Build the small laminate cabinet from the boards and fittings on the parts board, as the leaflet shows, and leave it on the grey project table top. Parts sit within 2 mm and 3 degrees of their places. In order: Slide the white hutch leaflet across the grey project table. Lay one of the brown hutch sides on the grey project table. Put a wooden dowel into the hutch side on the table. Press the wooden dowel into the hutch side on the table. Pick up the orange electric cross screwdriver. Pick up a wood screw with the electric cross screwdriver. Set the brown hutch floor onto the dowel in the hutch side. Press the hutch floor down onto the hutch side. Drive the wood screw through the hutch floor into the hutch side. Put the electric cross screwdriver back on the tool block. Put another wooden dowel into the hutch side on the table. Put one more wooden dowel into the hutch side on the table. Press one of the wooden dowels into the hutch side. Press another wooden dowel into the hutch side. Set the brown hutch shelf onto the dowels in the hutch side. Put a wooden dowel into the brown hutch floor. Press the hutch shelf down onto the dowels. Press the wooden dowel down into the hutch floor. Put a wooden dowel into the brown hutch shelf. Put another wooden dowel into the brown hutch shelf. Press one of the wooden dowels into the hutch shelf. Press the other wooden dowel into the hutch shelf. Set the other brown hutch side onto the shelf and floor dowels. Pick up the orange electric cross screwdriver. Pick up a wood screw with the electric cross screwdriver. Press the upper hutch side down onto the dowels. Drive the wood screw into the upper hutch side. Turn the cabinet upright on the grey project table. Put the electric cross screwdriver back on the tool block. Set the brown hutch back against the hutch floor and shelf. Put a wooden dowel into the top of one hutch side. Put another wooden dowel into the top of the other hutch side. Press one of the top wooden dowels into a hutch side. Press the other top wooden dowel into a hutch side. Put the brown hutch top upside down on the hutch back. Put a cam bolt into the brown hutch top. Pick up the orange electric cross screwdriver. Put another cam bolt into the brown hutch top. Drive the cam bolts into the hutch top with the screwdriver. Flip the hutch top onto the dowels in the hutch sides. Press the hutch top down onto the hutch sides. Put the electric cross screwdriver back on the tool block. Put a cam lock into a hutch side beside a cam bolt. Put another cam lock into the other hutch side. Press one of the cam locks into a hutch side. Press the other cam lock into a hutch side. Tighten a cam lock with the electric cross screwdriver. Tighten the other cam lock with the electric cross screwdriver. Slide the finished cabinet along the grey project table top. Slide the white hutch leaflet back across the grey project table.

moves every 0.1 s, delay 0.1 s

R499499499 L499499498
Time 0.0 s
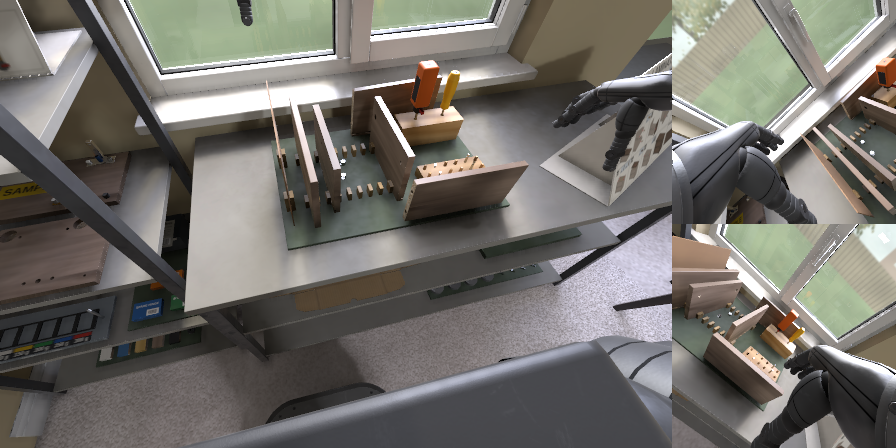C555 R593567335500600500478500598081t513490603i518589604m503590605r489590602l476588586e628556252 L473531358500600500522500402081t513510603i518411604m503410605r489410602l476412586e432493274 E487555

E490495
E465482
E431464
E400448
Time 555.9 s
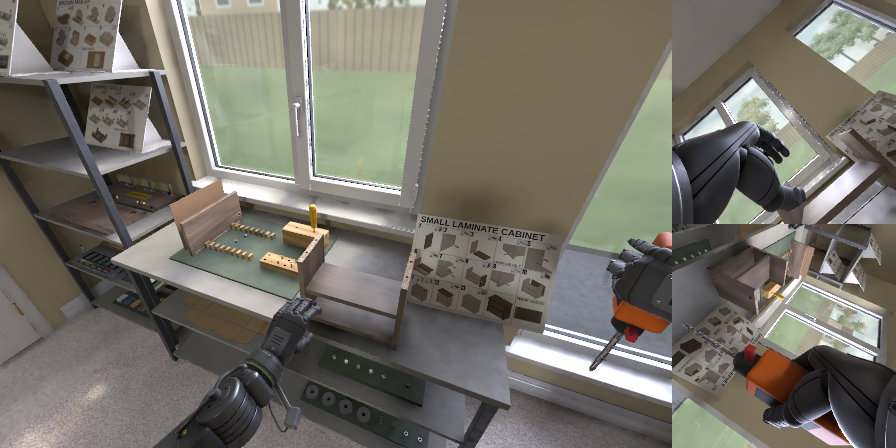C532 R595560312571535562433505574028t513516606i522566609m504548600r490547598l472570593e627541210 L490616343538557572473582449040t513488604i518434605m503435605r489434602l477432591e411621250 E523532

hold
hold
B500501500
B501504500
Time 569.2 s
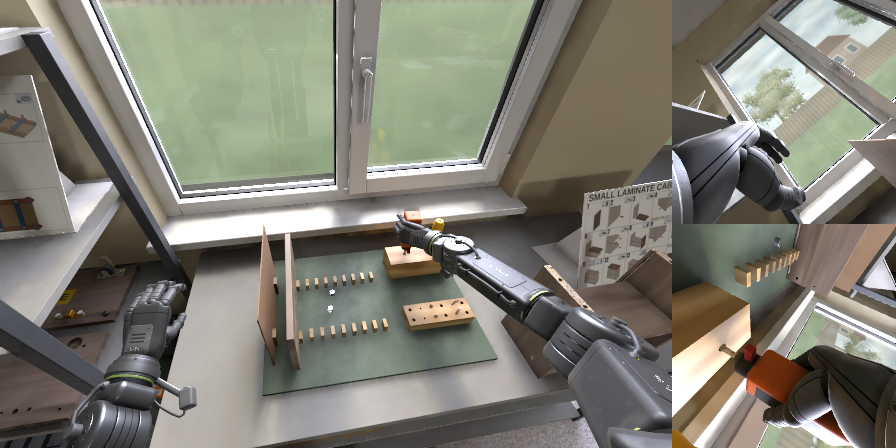C542 R555641402515534593401505514028t513516606i522566609m504548600r490547598l472570593e591597292 L431612321495557582504582443040t513488604i518434605m503435605r489434602l477432591e413617201 E491542

R500500499t498513499i499492500m500493496r501494498
R500500499501500500500t501500500i500501500m500499500r500499500
Rt500499500m500501500r500501500l500501500
Rt500499500i500501500l500502499
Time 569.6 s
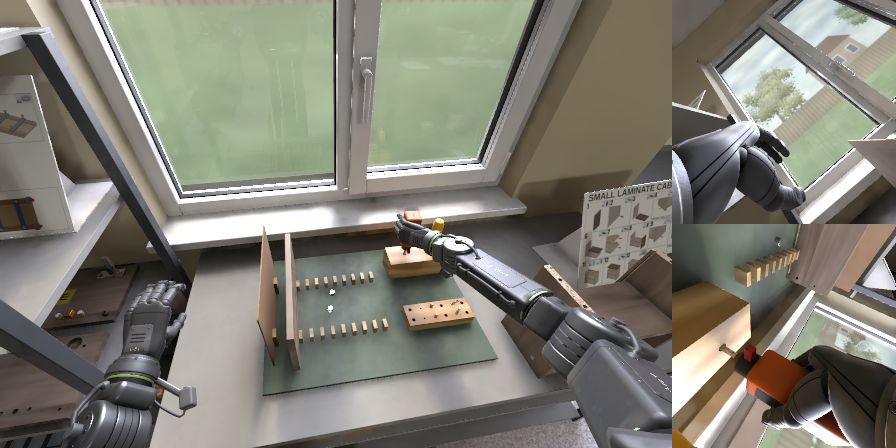C542 R555641402515533593401505514033t514513606i521568609m505549601r490548599l472570593e591598292 L431612321495557582504582443040t513488604i518434605m503435605r489434602l477432591e413617201 E491542

Rt499500500i500501500m500501500r500501499l500503499
Ri499501499m500502500r500502500l500504499
Rt499499499i498502497m500511502r500510502l501508497
Rt499496498i498509495m499521503r500515503l502516493
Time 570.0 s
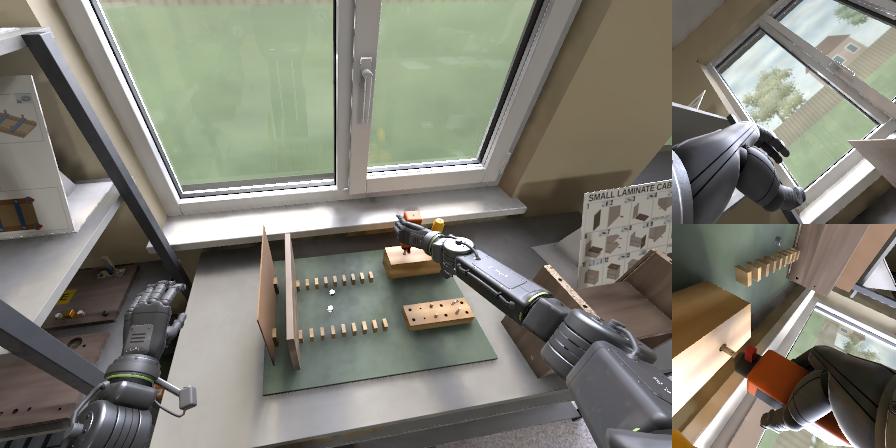C542 R555642402515533593401505514037t513511606i521569609m504552602r490551599l473573593e590598292 L431612321495557582504582443040t513488604i518434605m503435605r489434602l477432591e413618201 E491542

Rt499490497i497510494m499527502r500520503l503517492
Rt500486498i498510498m499522501r500518501l503512493
Rt500488500i499507501m500515501r500517500l501505497
Rt500495501m500506501l500501500
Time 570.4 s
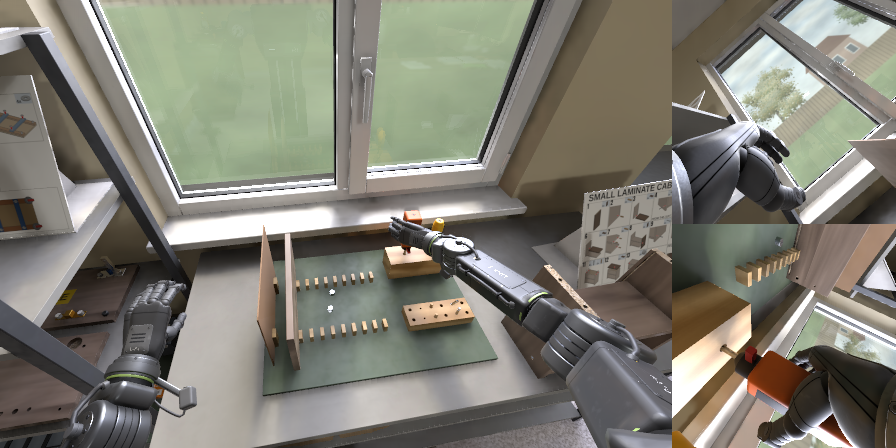C542 R555642402515533593401505514069t513499604i518580604m503581605r490574602l477588586e590598292 L431612321495557582504582443040t513488604i518434605m503435605r489434602l477432591e413617201 E491542

Ri500501501m500500501r500505500
Ri500499500m500497500
hold
hold
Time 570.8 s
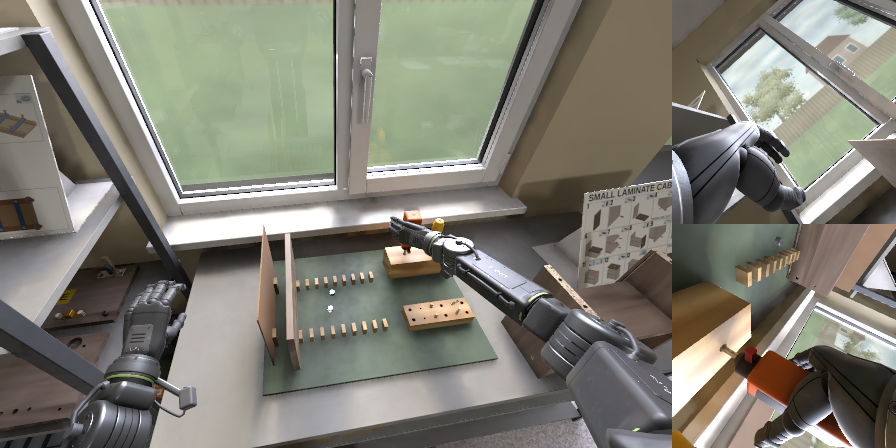C542 R555642402515533593401505514073t512496605i518582605m504583606r490582602l476588586e590598292 L431612321495557582504582443040t513488604i518434605m503435605r489434602l477432591e413618201 E491542

hold
hold
hold
R503499479t500502500i500497500m500498500r500498500l500498501
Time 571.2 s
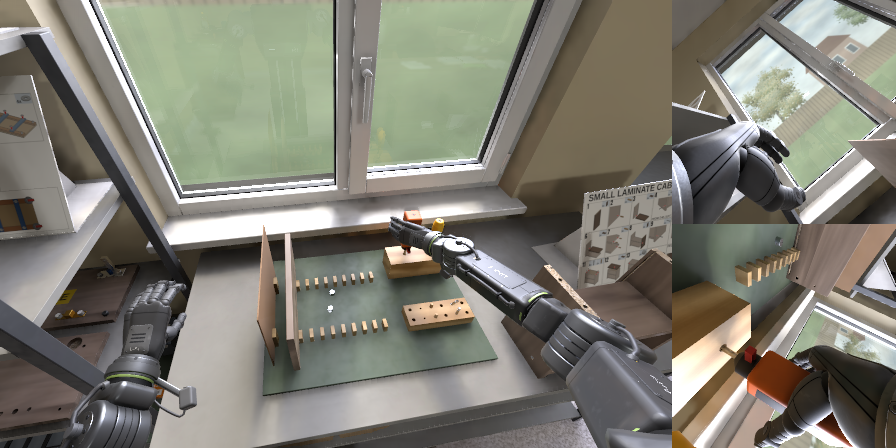C542 R555642402515533593401505514073t512497605i518582605m504582605r490582602l476588586e590598292 L431612321495557582504582443040t513488604i518434605m503435605r489434602l477432591e413618201 E491542

R505498458t500507500i500491500m500492500r500492500l500494503
R505496442498500500500t500511500i500487500m500488500r500488500l500492504
R498490440497499500500t500511500i500488500m500488500r500488500
R484481447493498500500t500510500i500494500m500495500r500495500l501493503
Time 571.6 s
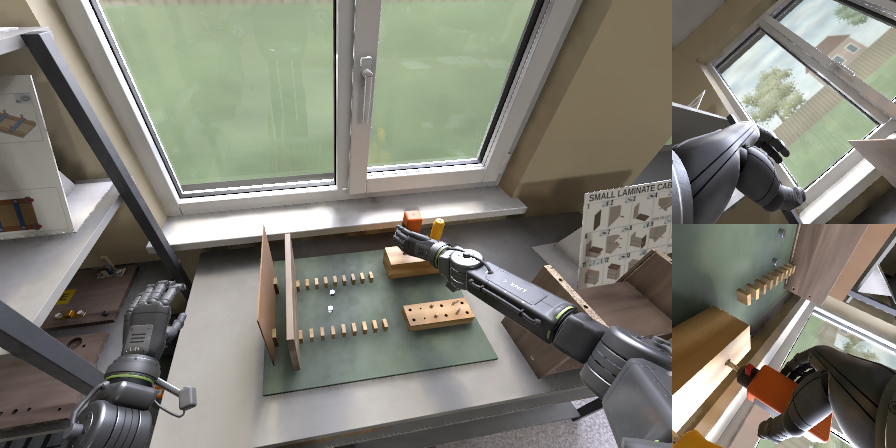C542 R556641390515534593401505514054t512505605i518571605m504572605r490572602l476581589e599597285 L431612321495557582504582443040t513488604i518434605m503435605r489434602l477432591e413617201 E491542

R471473454489497501500t500503500i500497500m500495500r500496500l501490502
R464468459485497501500t500503500l500490502
R462466460482497501500t500504500i500497500m500498500l500493500
R461464460481497500500t502522495i500488498m500494498l500497500
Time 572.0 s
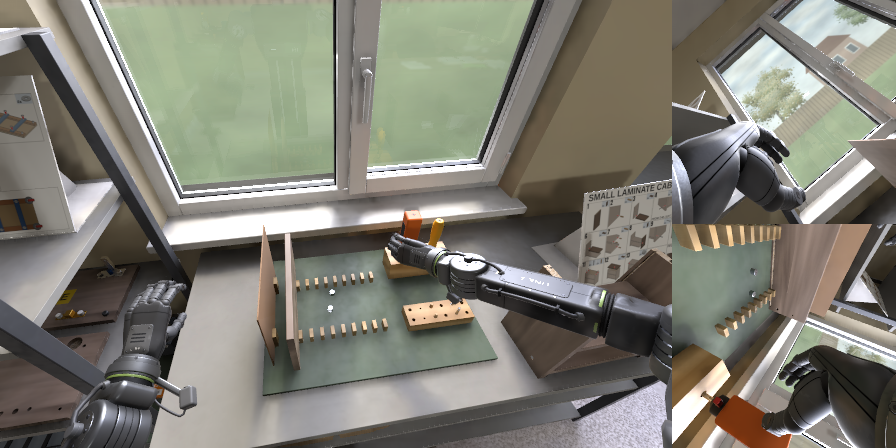C542 R546632375512544589401505511042t512511605i518566605m504566605r490567602l477570592e610582284 L431612321495557582504582443040t513488604i518434605m503435605r489434602l477432591e413618201 E491542

R459462460481497500500t500502500i500498500m500499500
R457462461482497500500t500495500i500504500m500501500
R456462462482497500500i500507501
R456462463482496500500
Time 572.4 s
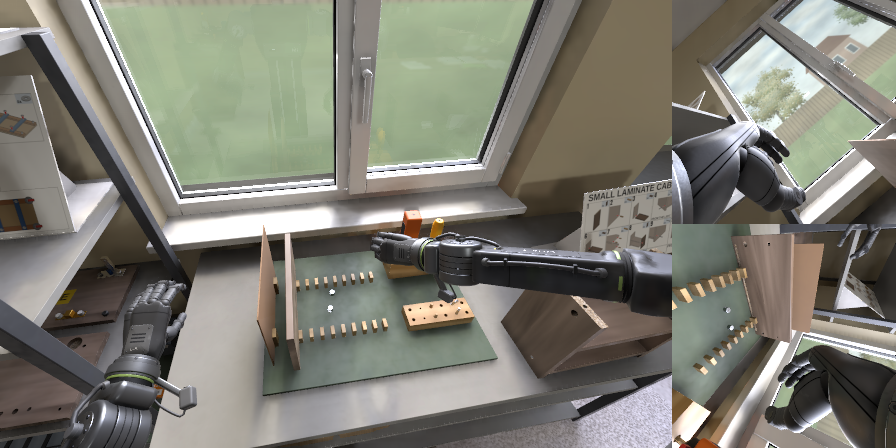C542 R533621362509561578400506507036t513516604i518564605m504565605r490566602l477568592e611565291 L431612321495557582504582443040t513488604i518434605m503435605r489434602l477432591e413618201 E491542

R455463464481496500500e481462522 Le499499501
R453467468481496500500e475463525
R451473474481497500500
R447481482481497500500
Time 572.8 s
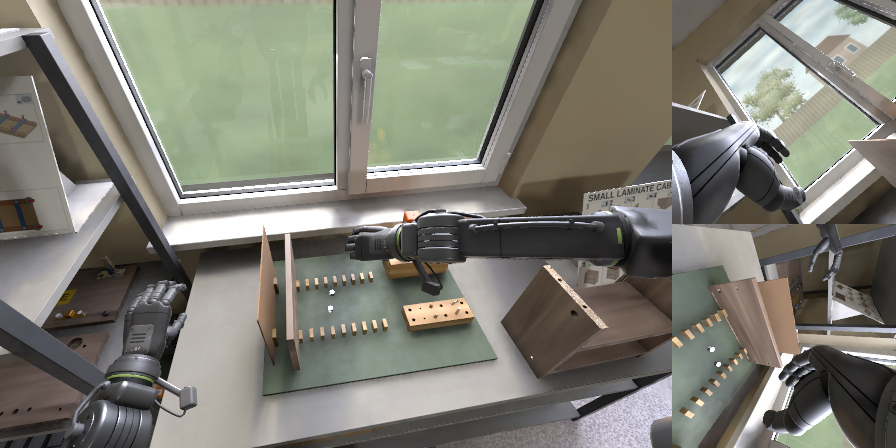C542 R518610351506576564400507501040t513513604i518566605m504566605r490566602l477568592e606554297 L431612321495557582504582443040t513488604i518434605m503435605r489434602l477432591e413618201 E491542

R444488490480496501500
R441496499479496501500
R438503506479496501500
R436509511479496501500
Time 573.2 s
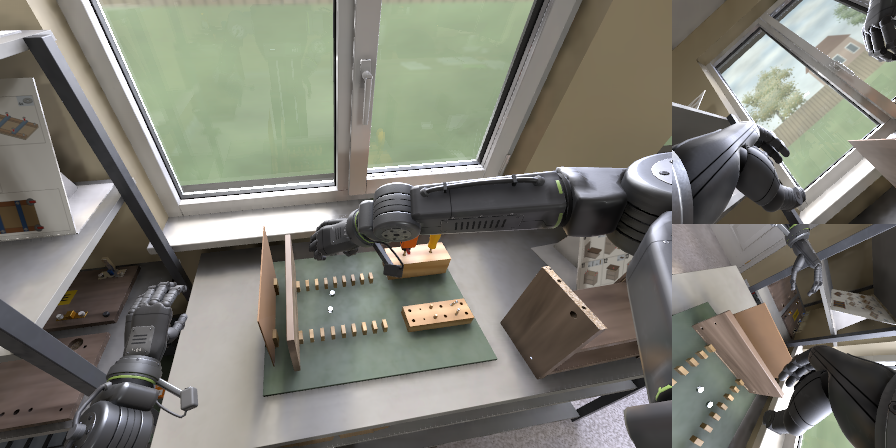C542 R499608348504589545400507496040t513513604i518566605m504566605r490566602l477568592e591547308 L431613321494557582504582443040t513488604i518434605m503435605r489434602l477432591e414618201 E491542

R435512513479496501500
R435512514479496502500
R436513514479497502500
R441512512481497502500
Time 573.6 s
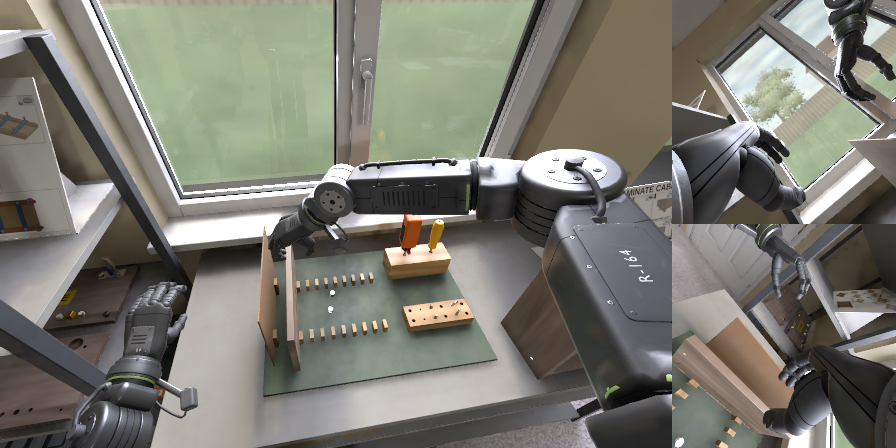C542 R478612351502598522401505490040t513513604i518566605m504566605r490566602l477568592e569551317 L431613321494558582504582443040t513488604i518434605m503435605r489434602l477432591e414618201 E491542

R449511510484497502500
R462509506488498501500
R474506504491499501500
R486504503
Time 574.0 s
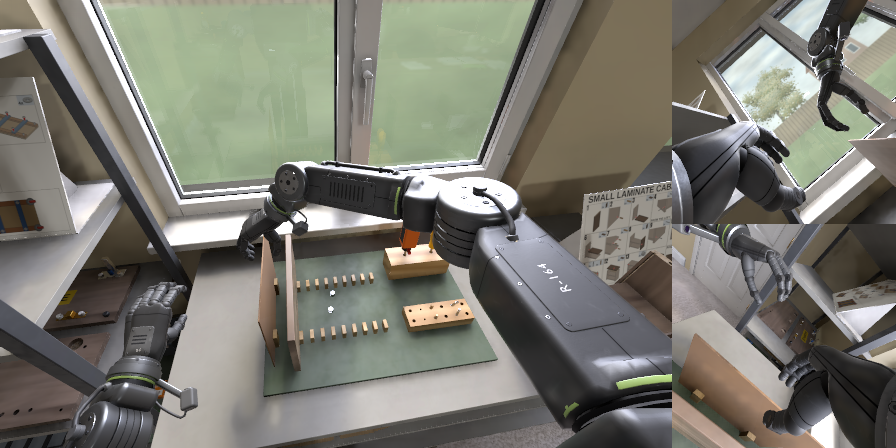C542 R461616354501600503401501486040t513513604i518566605m504566605r490566602l477568592e547561318 L432613321495558582504582443040t513488604i518434605m503435605r489434602l477432591e414618200 E491542

R494502502498500501500
hold
R501500500
hold
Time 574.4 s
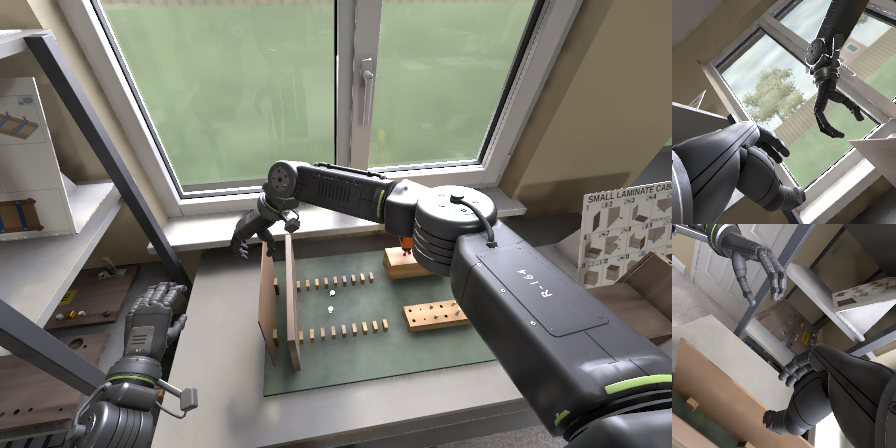C542 R458617355500600500401500486040t513513604i518566605m504566605r490566602l477568592e540563317 L432613321495557582504582443040t513488604i518434605m503435605r489434602l477432591e414618200 E491542

hold
hold
hold
R503500499
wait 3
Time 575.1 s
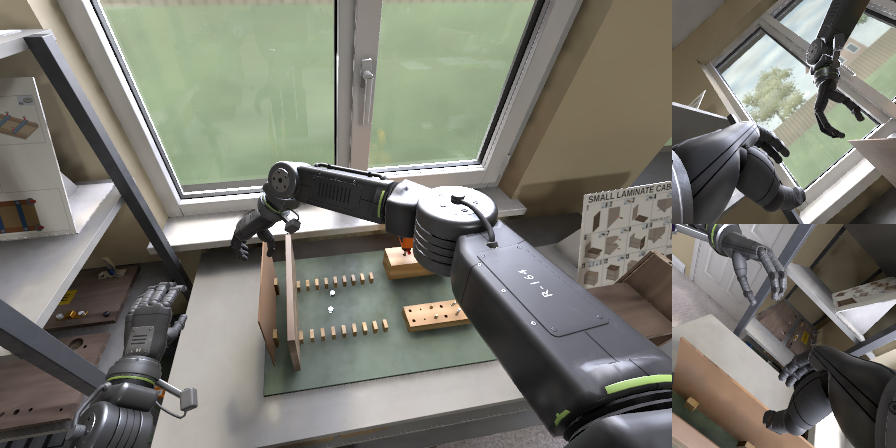C542 R459617355500600500401500486040t513513604i518566605m504566605r490566602l477568592e540563317 L432613321495557582504582443040t513488604i518434605m503435605r489434602l477432591e414618201 E491542

hold
R503509499
R504519500e496510499
R504528500e494515498
R503531499e493516497
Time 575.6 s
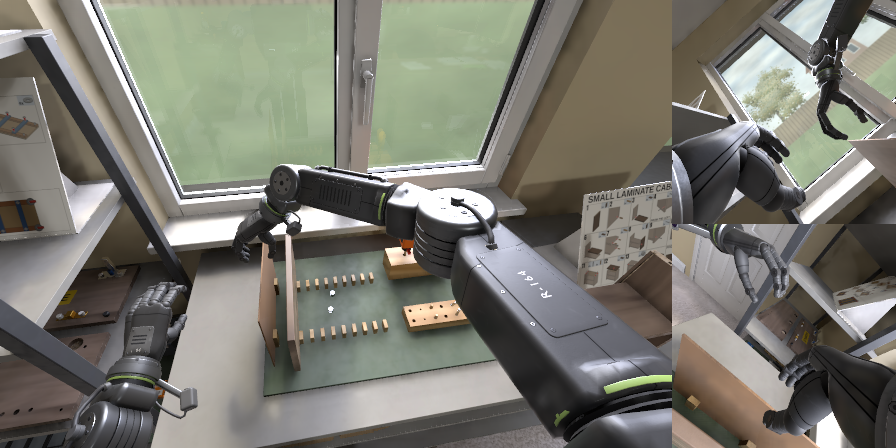C542 R459619355500600500401500486040t513513604i518566605m504566605r490566602l477568592e540564317 L431613321495557582504582443040t513488604i518434605m503435605r489434602l477432591e414618201 E491542

R502531499500500500500e491517496
R502531498
R502528499
R501524499
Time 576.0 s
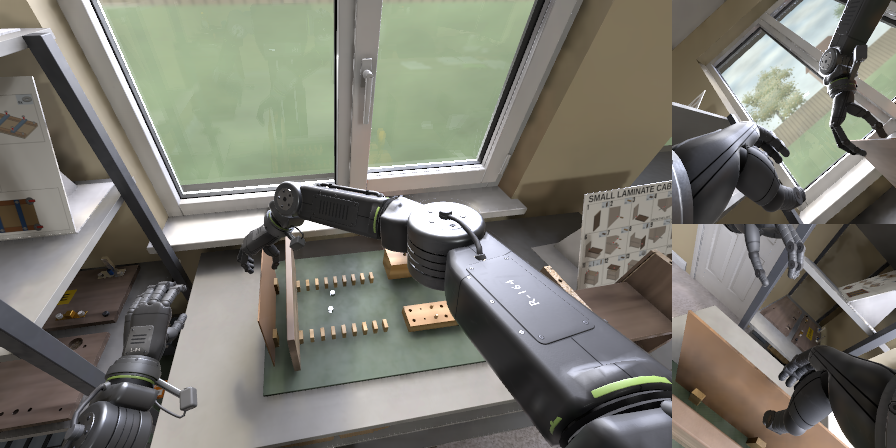C542 R460630355500600500401500486040t513513604i518566605m504566605r490566602l477568592e538569315 L432612321495557582504582443040t513488604i518434605m503435605r489434602l477432591e414618201 E491542

R501518499
R501512499
R501507499
hold
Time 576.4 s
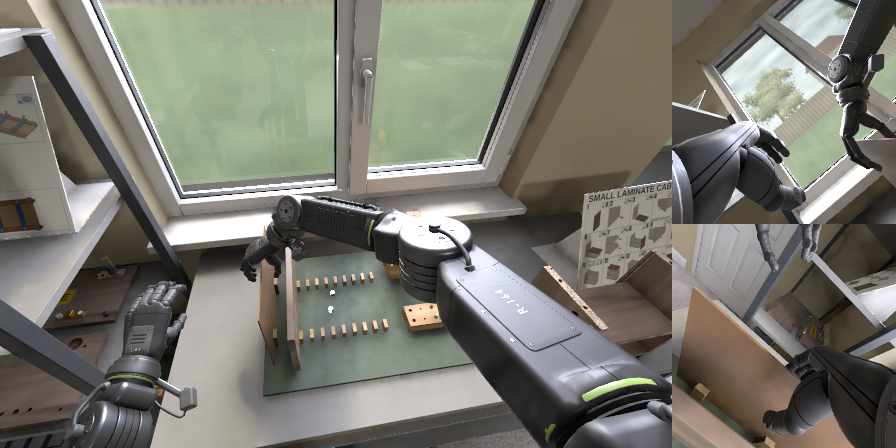C542 R460637355500600500401500486040t513513604i518566605m504566605r490566602l477568592e536574314 L432612321495557582504582443040t513488604i518434605m503435605r489434602l477432591e414618201 E491542

R501501499
hold
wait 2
Rt500503500i500497500m500498500r500497500l500497500
Rt500505500i500495500m500495500r500495500l500495500
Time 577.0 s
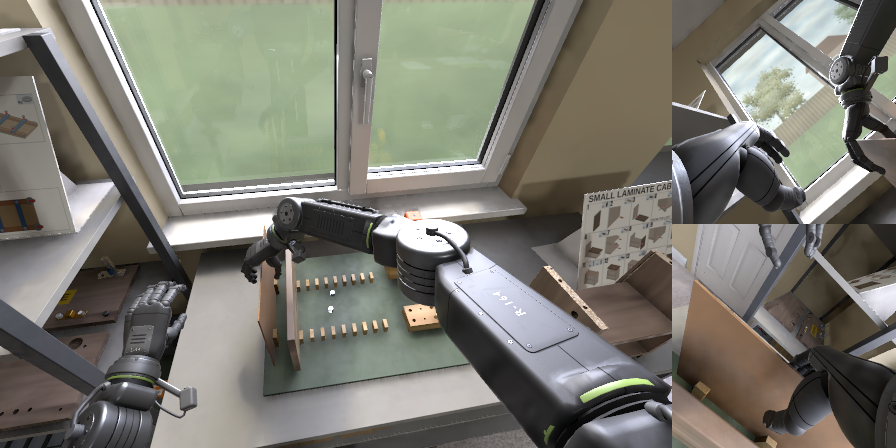C542 R460638355500600500401500486040t513513604i518566605m504566605r490566602l477568592e535574313 L432612321495557582504582443040t513488604i518434605m503435605r489434602l477432591e414618201 E491542

Ri500495500r500495500l500495500
Rt500504500i500495500m500495500r500495500l500495500
Rt500503500i500495500m500495500r500495500l500495500
Rt500503500i500495500m500495500r500495500l500495500
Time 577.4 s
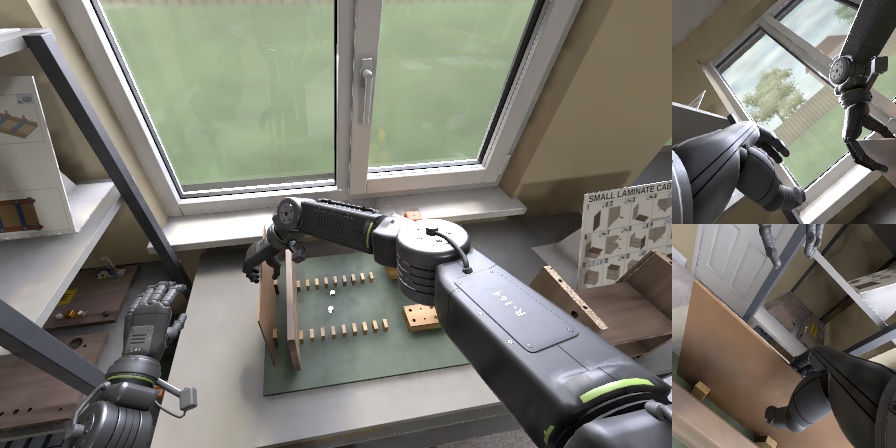C542 R460638355500600500401500486028t513519604i518559605m504560605r490560602l477561592e535574313 L432612321495557582504582443040t513488604i518434605m503435605r489434602l477432591e414618201 E491542

Rt500503500i500495500m500495500r500495500l500495500
Rt500504500i500495500m500495500r500495500l500495500
Ri500495500m500495500r500495500l500495500
Rt500504500i500495500m500495500r500495500l500495500
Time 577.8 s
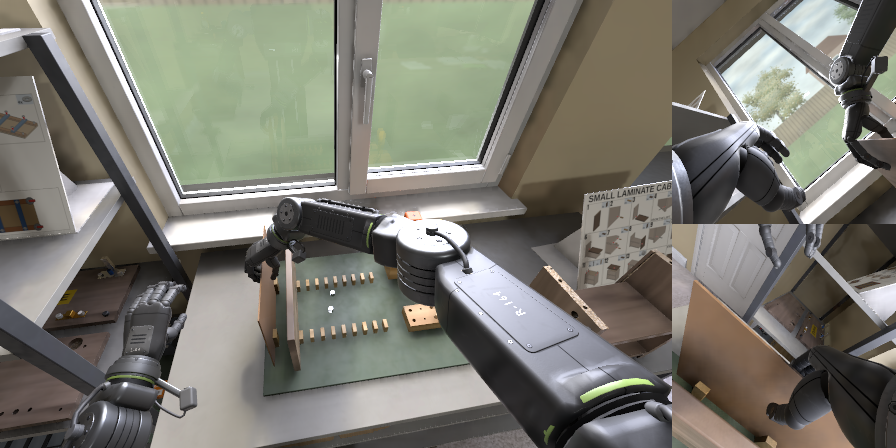C542 R460638355500600500401500486018t513522604i518553605m504553605r490553602l477555592e535574313 L432612321495557582504582443040t513488604i518434605m503435605r489434602l477432591e414618201 E491542

Rt499504500i500495500m500495500r500495500l500495500
Rt499504500i500494500m500495500r500495500l500495500
Rt500504500i500494500m500495500r500495500l500495500
Rt500504500i500494500m500495500r500495500l500495500
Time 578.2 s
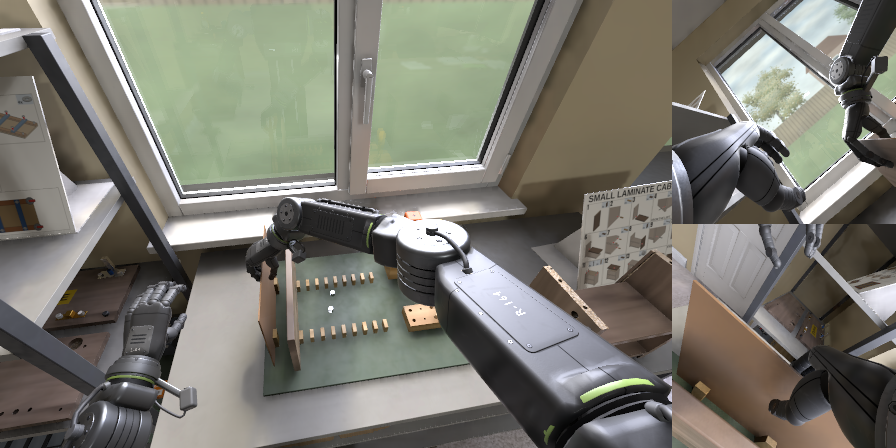C542 R460638355500600500401500486007t512527604i518547606m504547605r490547602l477549592e535574313 L432612321495557582504582443040t513488604i518434605m503435605r489434602l477432591e414618201 E491542

Rt500505500m500495500r500496500l500496500
Rt500505500i500499499m499500500
Rt500505500m500501499r500499499
Rt502519492i499487495m500493497r500496498l500496500
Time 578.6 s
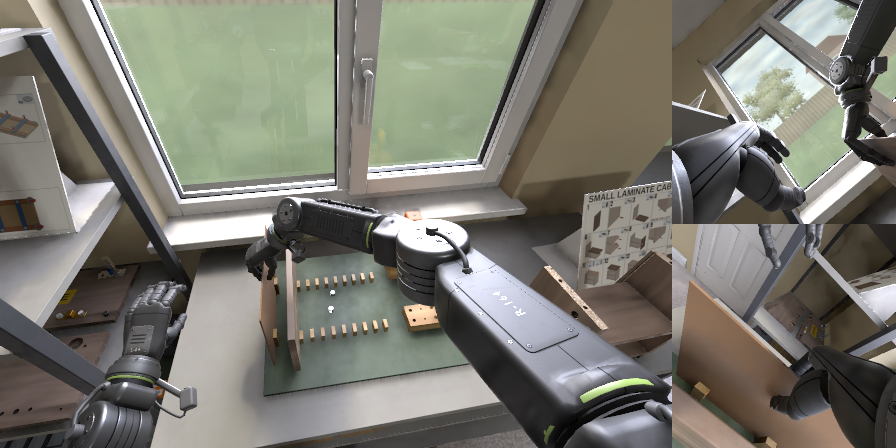C542 R460638355500600500401500486001t513531605i518544606m503545606r490544603l476544592e535574313 L432612321495557582504582443040t513488604i518434605m503435605r489434602l477432591e414618201 E491542

Rt506536477i497476488m501487493r501494497
Rt509545461i495469480m502483490r501492496l502496499
Rr501492496l503496498
Rt509545462i495470480m501484491l503495498
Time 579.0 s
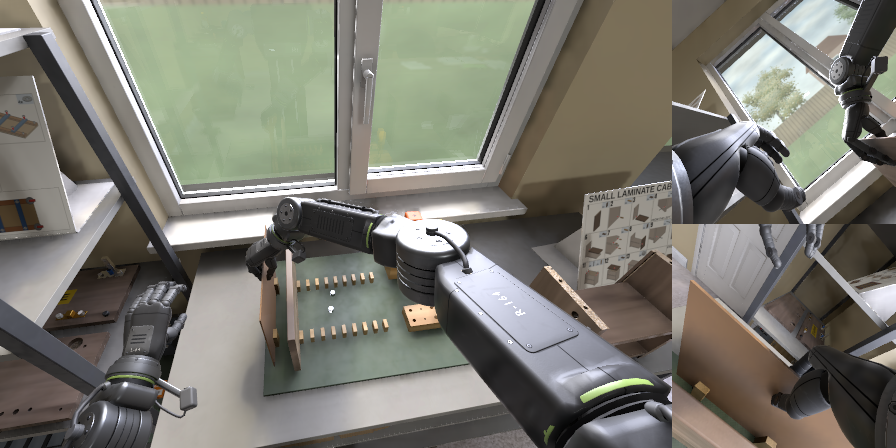C542 R460638355500600500401500486000t513533604i518542605m503543605r489543602l476542592e535574313 L432612321495557582504582443040t513488604i518434605m503435605r489434602l477432591e414618201 E491542

Rm502484490l502496498
Ri497478487r500504500l497505502
Rr501506500l496509502
Ri497477487r501507500l496510502
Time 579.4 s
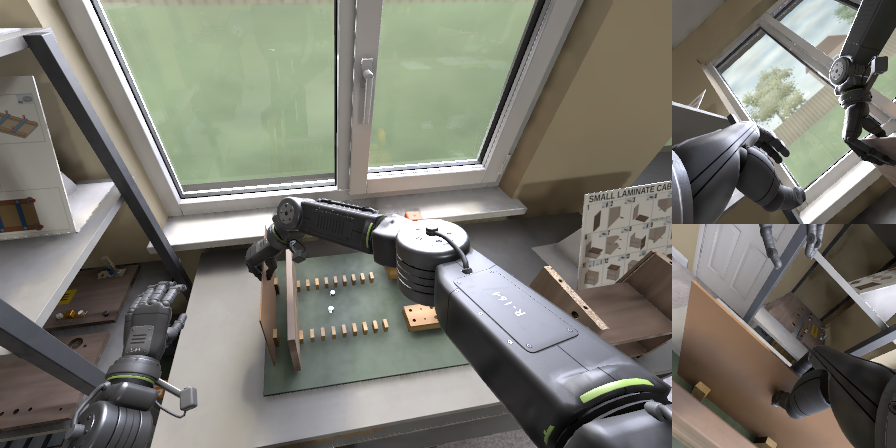C542 R460638355500600500401500485000t513534603i518543606m503543605r489545602l474545593e535574313 L432612321495557582504582443040t513488604i518434605m503435605r489434602l477432591e414618201 E491542

R501499499500500500500t509543463i497475486m502482489r501503500l499503500
Rr500498500l501497499
Rr499496500l502494499
hold
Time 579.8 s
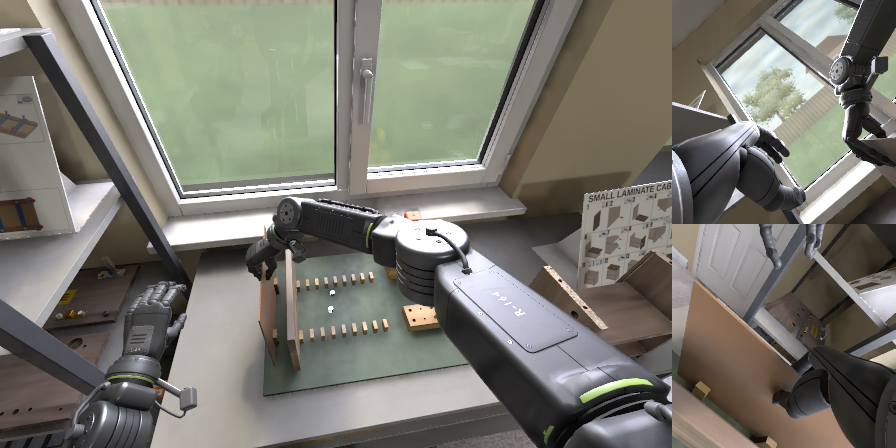C542 R460638355500600500401500485000t513535603i518544606m503544606r489548602l473548594e535574313 L432612321495557582504582443040t513488604i518434605m503435605r489434602l477432591e414618201 E491542

hold
hold
hold
R502491498
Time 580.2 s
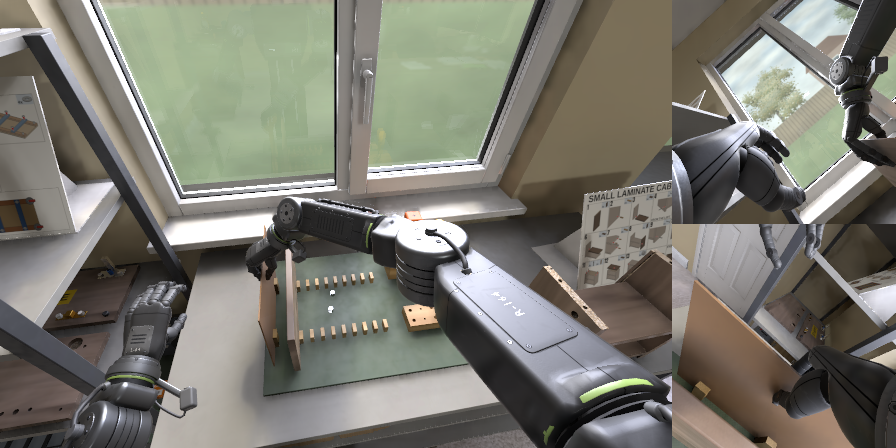C542 R459638355500600500401500485000t513535603i518544606m503544606r488546602l474545593e535574313 L432612321495557582504582443040t513488604i518434605m503435605r489434602l477432591e414618201 E491542

R502482498
R502470499
R502462499
R501453499e509473507
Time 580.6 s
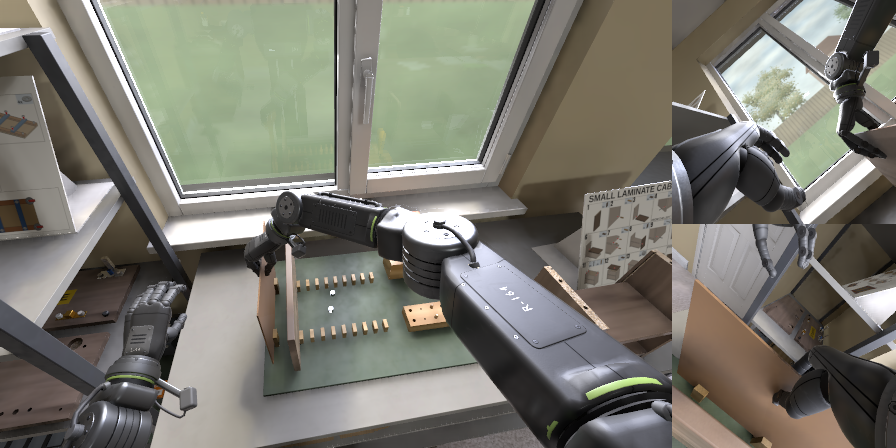C542 R460632355500600500401500485000t513535603i518544606m503544606r488546602l474545593e537572314 L432612321495557582504582443040t513488604i518434605m503435605r489434602l477432591e414618201 E491542

R501448499e507470507
R501449499e507470505
R501455498e504475504
R502466498
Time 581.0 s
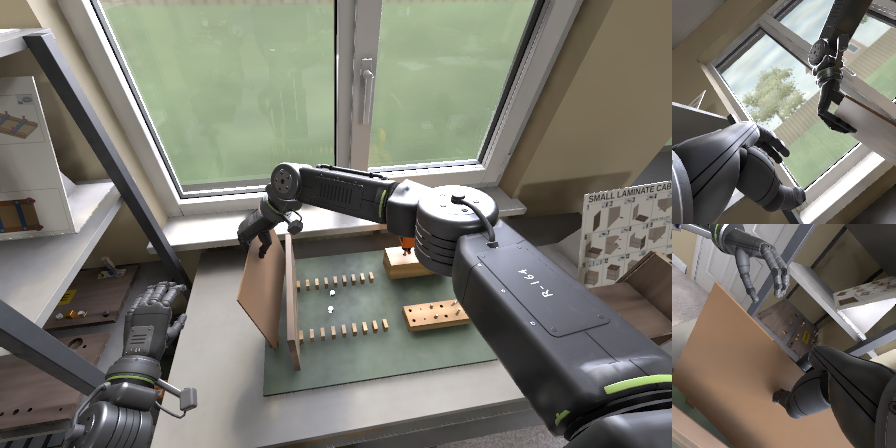C542 R459616355500600500401500485000t513536603i518545606m503544606r488546602l474545593e540563317 L431613321495557582504582443040t513488604i518434605m503435605r489434602l477432591e414618201 E491542

R501475498
R501484499
R501491499
hold
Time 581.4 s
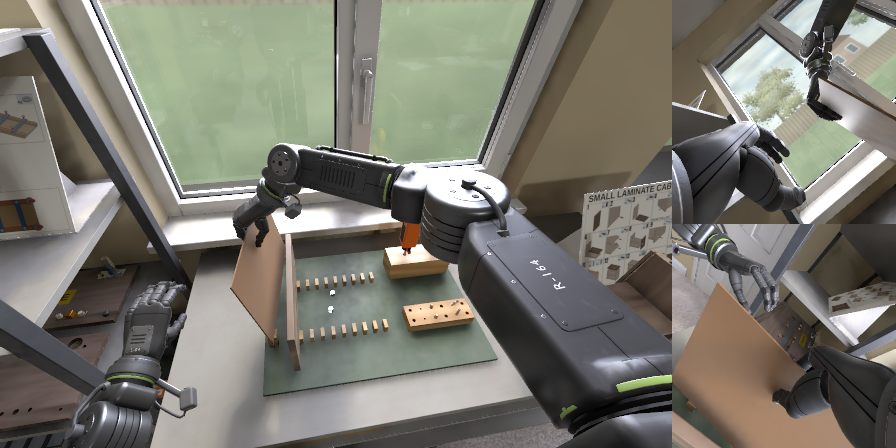C542 R460608355500600500401500485000t513536603i518545606m503544606r488546602l474545593e541558317 L432612321495557582504582443040t513488604i518434605m503435605r489434602l477432591e414618201 E491542

hold
hold
R502477499
R503457497
R510448492501502502500e520470502
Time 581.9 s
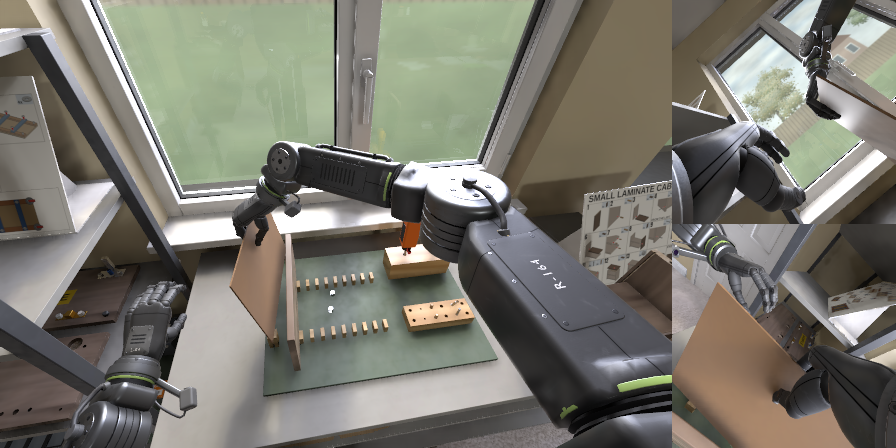C542 R460607355500600500401500485000t513536603i518545606m503544606r488546602l474545593e542557317 L432612321495557582504582443040t513488604i518434605m503435605r489434602l477432591e414618201 E491542

R519454483502503503500
R533470473503505505500
R544484464503507508500
R552495458503508509500
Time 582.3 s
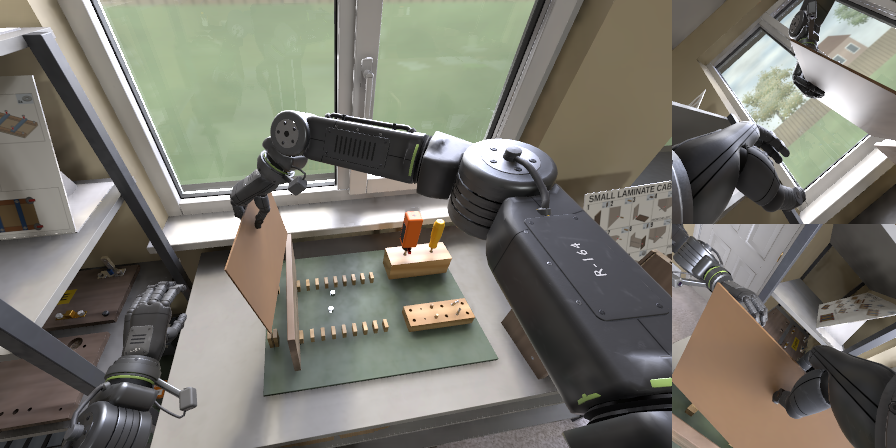C542 R464591351498600502401498488000t513536603i518545606m503544606r488546602l474545593e552547318 L432612321495557582504582443040t513488604i518434605m503435605r489434602l477432591e414617201 E491542

R555499454504508510500
R555500454504508510500e578491475
R554499456503509510500e572494470
R553496463502509509500e566496466
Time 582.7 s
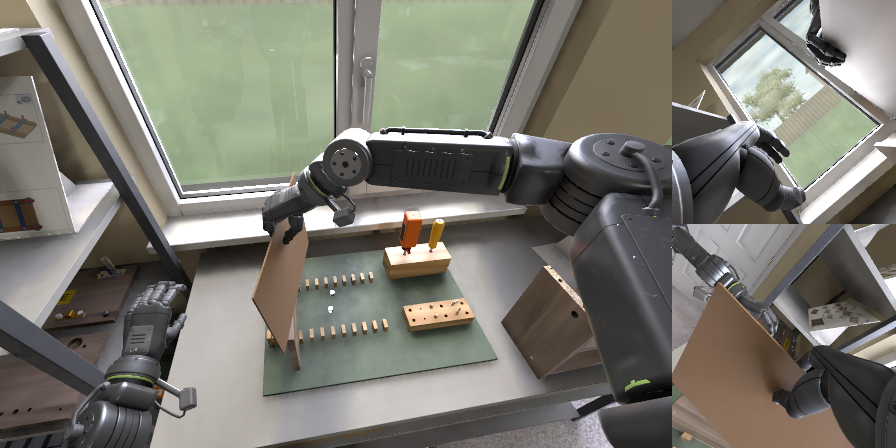C542 R480590338487599509401487498000t513536603i518545606m503544606r488546602l474545593e579544313 L431612321495557582504582443040t513488604i518434605m503435605r489434602l477432591e413617201 E491542

R551492473502510508500
R550487487502511507500
R548482500501513507500
R547477515500514506500
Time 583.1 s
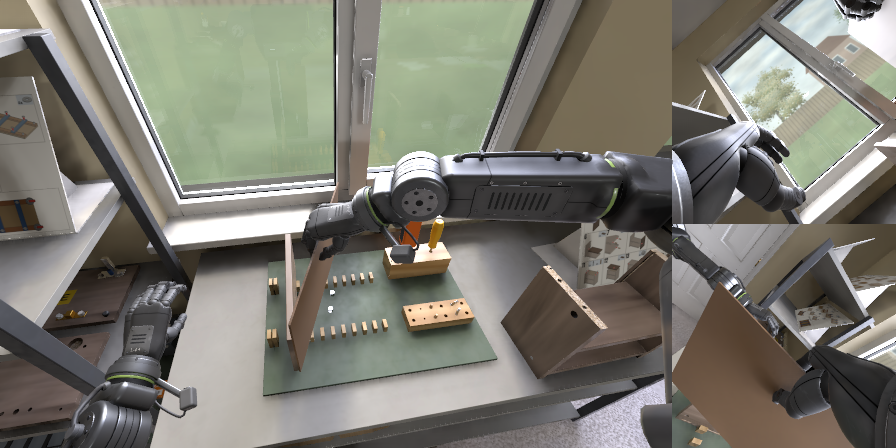C542 R497588329479597515403477508000t513536603i518545606m503544606r488546602l474545593e600543302 L431612321495557582504582443040t513488604i518434605m503435605r489434602l477432591e413618201 E491542

R546473526499515505500
R545469534499515504500
R545468537499515504500e519497477
R544467539500516504500
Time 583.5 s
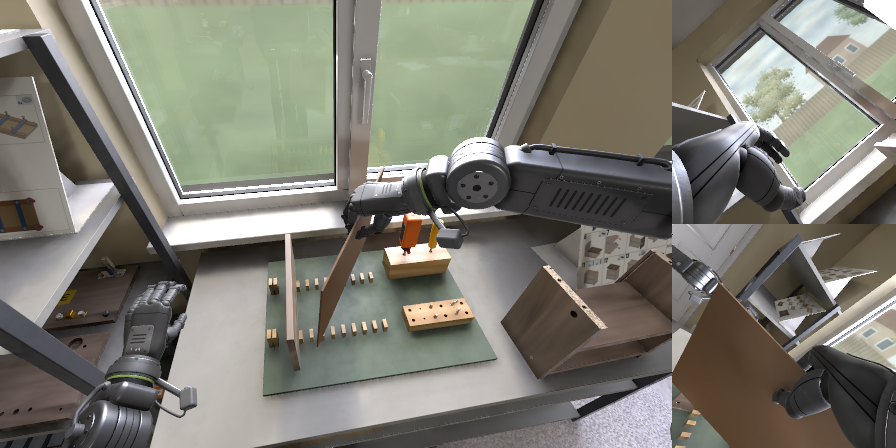C542 R512580336475595518407471524000t513536603i518545606m503544606r488546602l474545593e611545291 L431612321495557582504582443040t513488604i518434605m503435605r489434602l477432591e413618201 E491542

R544466539500516504500
R544466539500516504500
R544466539500516504500
R544467539500516504500
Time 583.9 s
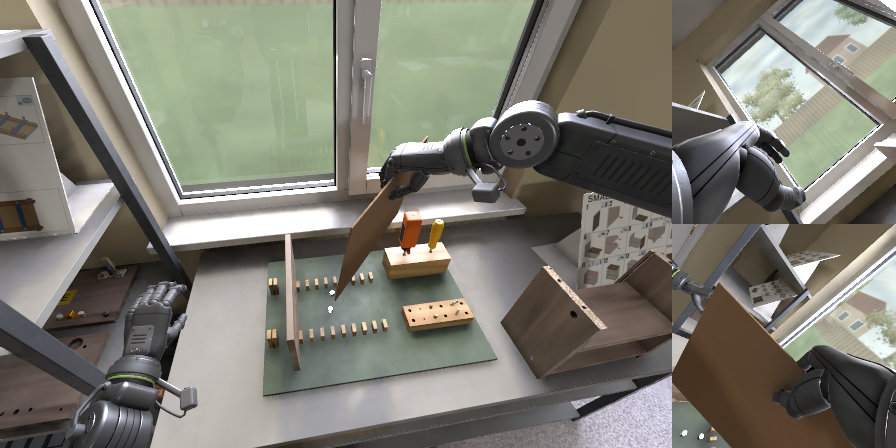C542 R527569350474594522415467540000t513536603i518545606m503544606r488546602l474545593e615544285 L431613321495557582504582443040t513488604i518434605m503435605r489434602l477432591e413618201 E491542

R544467539500516504500
R544467538500516504500
R543467538500516504500e497492502
R543469535499517504500e496490503
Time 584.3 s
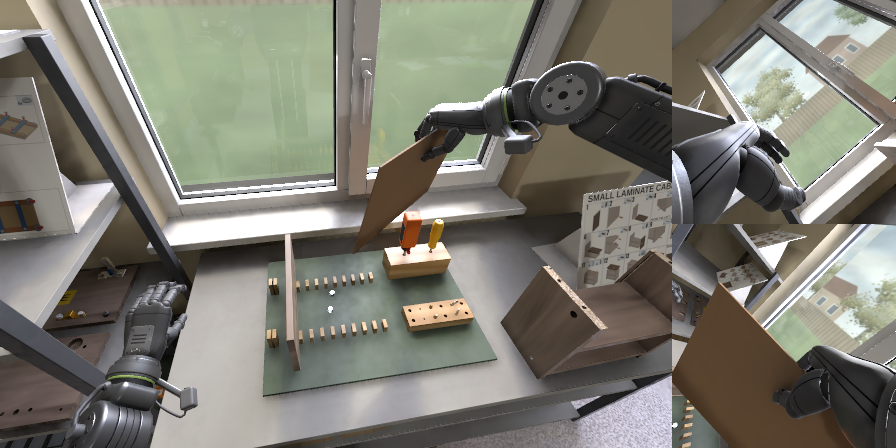C542 R542559363474593526425463555000t513536603i518545606m503544606r488546602l474545593e616543283 L431613321495557582504582443040t513488604i518434605m503435605r489434602l477432591e413618201 E491542

R541472532499517503500e496488502
R539479523498517501500e498492500
R536487513497517499500e501493496
R534498500495518497500e506498490
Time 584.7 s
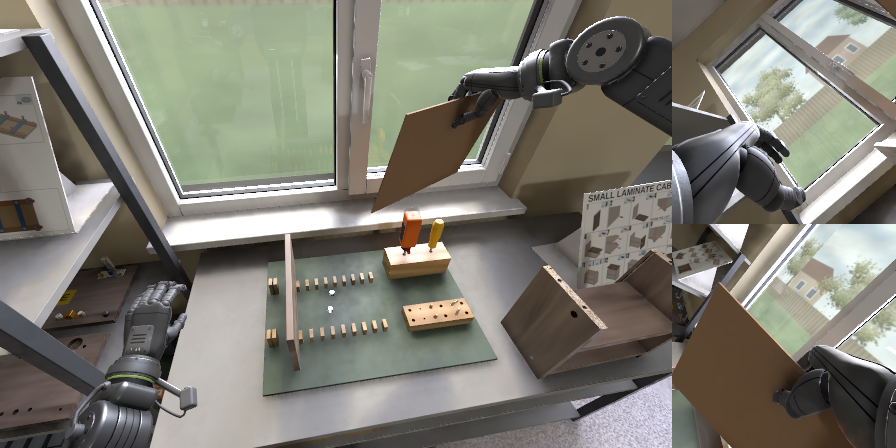C542 R556549374475592529438462569000t513536603i518545606m503544606r488546602l474545593e615540284 L431612321495557582504582443040t513488604i518434605m503435605r489434602l477432591e413618201 E491542

R531507489494519496500
R528516478492519494500
R525522471491519493500
R522522470491517493500
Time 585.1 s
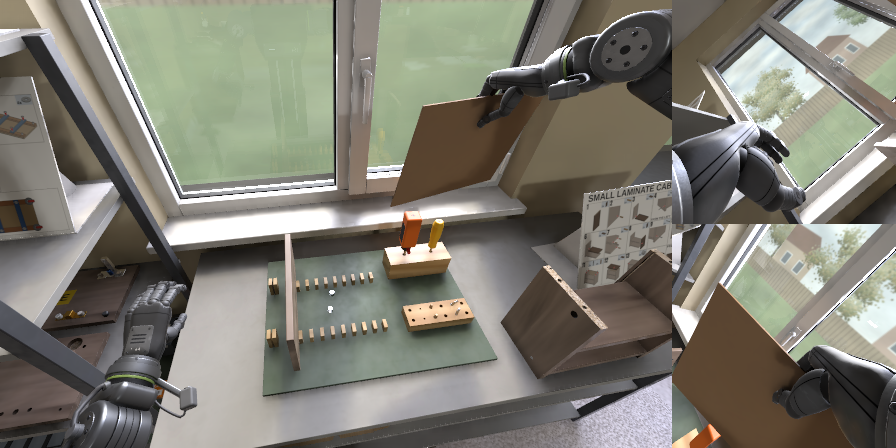C542 R567551373484595527453469583000t513536603i518545606m503544606r488546602l474545593e618540279 L431612321495557582504582443040t513488604i518434605m503435605r489434602l477432591e413618201 E491542

R518521472491515494500
R514516478493511495500
R509512484495508496500
R505506490497505497500
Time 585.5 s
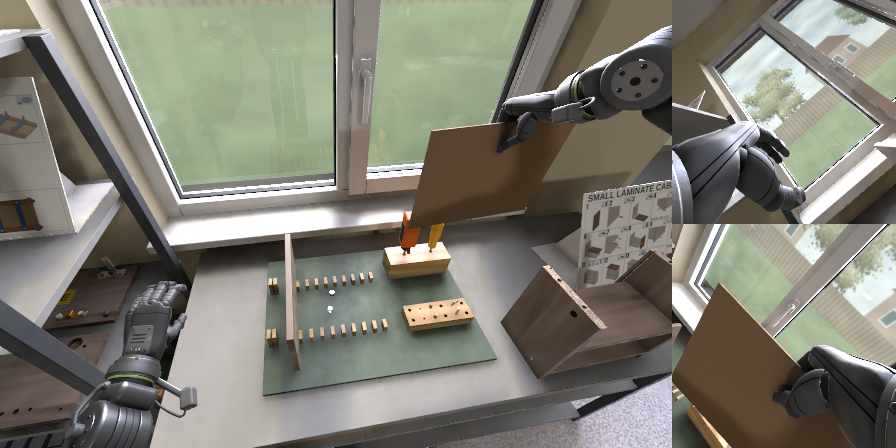C542 R574558364495598519467480592000t514536603i518545606m503544606r488546602l474545593e622543273 L431612321495557582504582443040t513488604i518434605m503435605r489434602l477432591e413618201 E491542

R502503494
hold
hold
hold
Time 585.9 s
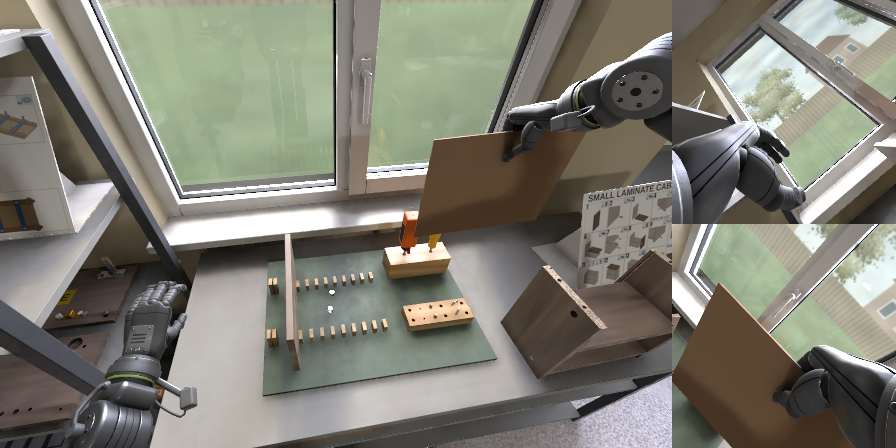C542 R576561361498599517471483594000t514536603i518545606m503544606r488546602l474545593e622544272 L431612321495557582504582443040t513488604i518434605m503435605r489434602l477432591e413618201 E491542

hold
hold
R498498498
R497498498
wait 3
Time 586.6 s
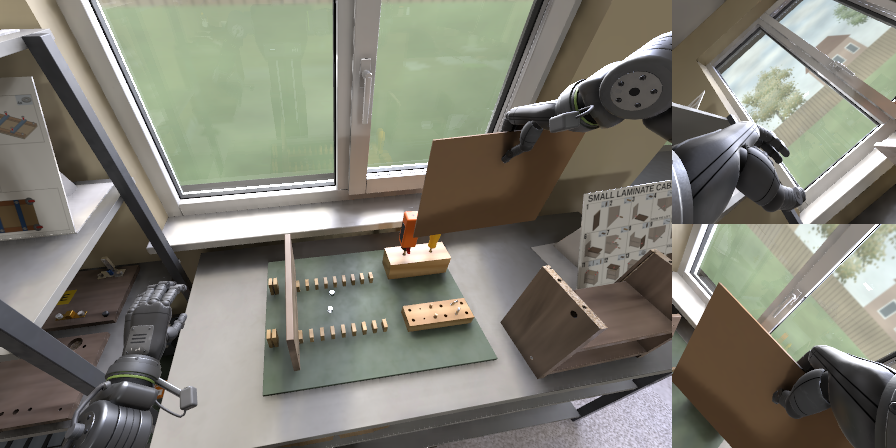C542 R575560361498599517471484594000t514536603i518545606m503544606r488546602l474545593e622544272 L431612321495557582504582443040t513488604i518434605m503435605r489434602l477432591e413618201 E491542

hold
B499496500
B497488500
B495477500
B493466500
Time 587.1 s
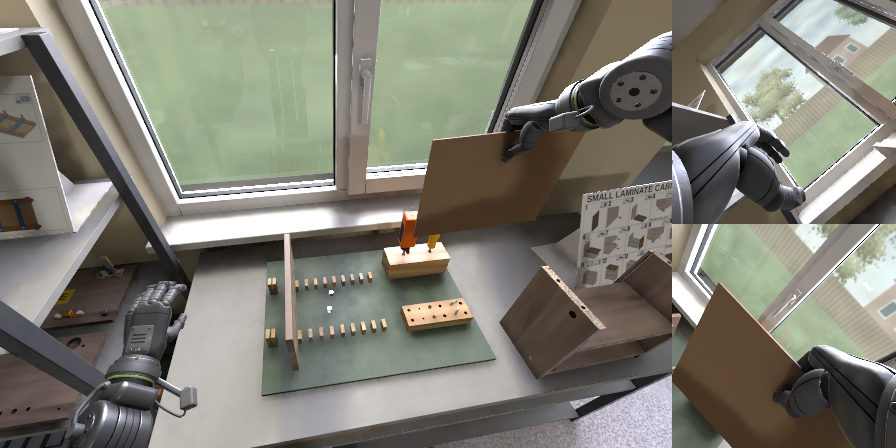C542 R576560361499599517471484594000t514536603i518545606m503544606r488546602l474545593e624544272 L432613321495558582504582443040t513488604i518434605m503435605r489434602l477432591e414618201 E491542

R506500498500500501500 B490456500
B488449500
B487443500
B487439500
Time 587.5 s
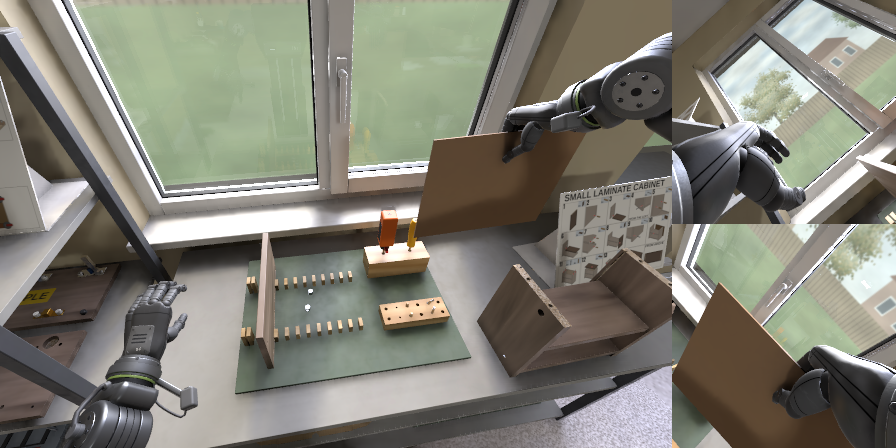C542 R576560361498599517471484594000t514536603i518545606m503544606r488546602l474545593e623544272 L432612321495557582504582443040t513488604i518434605m503435605r489434602l477432591e413618201 E491542

B486436500
B486436500
B486437500
B486440500
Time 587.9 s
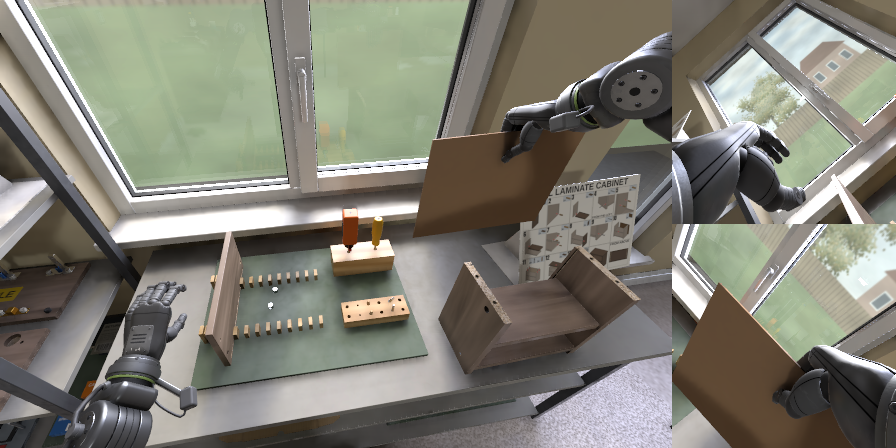C542 R575560361498599517471484594000t514536603i518545606m503544606r488546602l474545593e622544272 L431612321495558582504582443040t513488604i518434605m503435605r489434602l477432591e413618201 E491542

B487445500
B489452499
B492461499
B494470500
